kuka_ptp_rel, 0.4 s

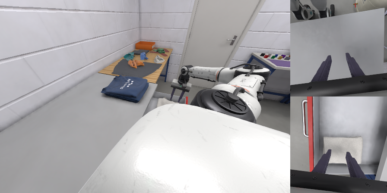R joints 97 118 -113 82 -87 68 -131, 170 -706 813, 10 0 -99, 99 8 10, 51. L joints 113 63 -108 117 100 -87 60, 399 286 969, 0 0 -100, -14 99 0, 50. Torso joints 359. Base. Head -62 40. Camera 110 -75 1338, 36 -68 -64, -88 -47 0

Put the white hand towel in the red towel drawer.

R: PTP_REL {A1 0.67, A2 1.10, A3 -0.47, A4 3.25, A5 -2.89, A6 -1.59, A7 13.75}
L: PTP_REL {A1 -0.06, A2 0.01, A3 -0.04, A4 0.02, A5 -0.07, A6 0.07, A7 0.00}
